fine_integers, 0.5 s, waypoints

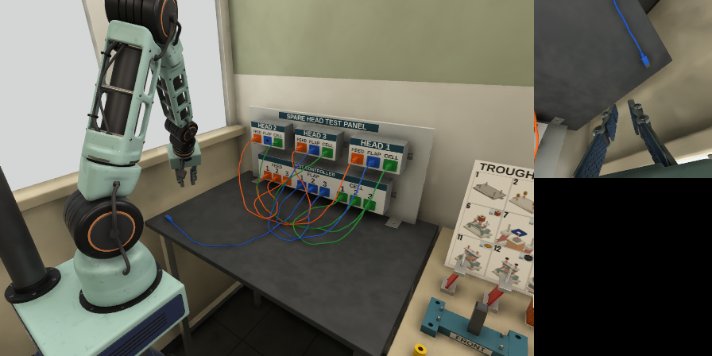R 426 311 140, 30 48 -82, -86 52 -1, 25. Base. Camera -134 -508 570, 71 57 -41, 62 -79 -3
42611,31132,13963,-12727,22494,3896,2501,0,0,0

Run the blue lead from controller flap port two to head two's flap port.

34404,32976,5720,-16558,20314,5225,2501,0,-1,-1
